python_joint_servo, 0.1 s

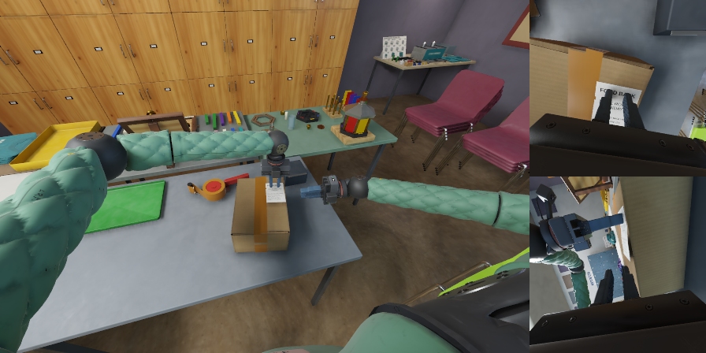R joints 8 77 -37 116 -14 38 -21, 584 -332 180, 29 95 -15, -5 -14 -99, 16. L joints 83 3 -101 87 84 -78 69, 695 -254 147, 0 0 -100, -28 -96 0, 20. Torso joints 746. Base. Camera 140 -33 750, 70 -22 -68, -31 -95 0
right.servo_j([0.133, 1.347, -0.646, 2.020, -0.247, 0.668, -0.367])
right.gripper.move(0.016)
left.servo_j([1.456, 0.053, -1.763, 1.514, 1.460, -1.361, 1.196])
left.gripper.move(0.020)
torso.move(0.746)
base.move(0.000, 0.000, 0.000)

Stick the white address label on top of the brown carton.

right.servo_j([0.060, 1.436, -0.589, 2.016, -0.132, 0.727, -0.448])
left.servo_j([1.452, 0.051, -1.767, 1.510, 1.458, -1.359, 1.194])
